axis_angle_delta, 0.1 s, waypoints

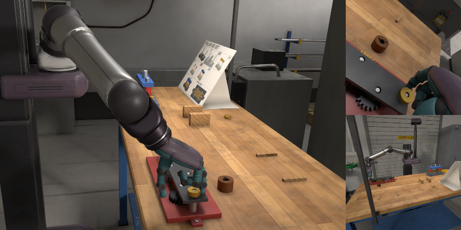R 355 -629 66, 0 1 -100, 100 0 0, 46, tips 15 8 125, 13 94 124, 6 43 74, -10 40 66, -21 39 60. Base. Camera 181 -1253 447, 22 92 -31, 97 -22 4

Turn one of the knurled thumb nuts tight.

position: -1.2 -1.8 0.0; rotation: -0.02 0.03 -1.00 1.3; gripper: 2.9; thumb: 0.0 0.0 0.0; index: 0.0 -1.4 0.1; middle: 0.0 0.0 0.0; ring: 0.0 0.0 -0.1; little: 0.1 -0.1 -0.1
base: 0.0 0.0 -0.1
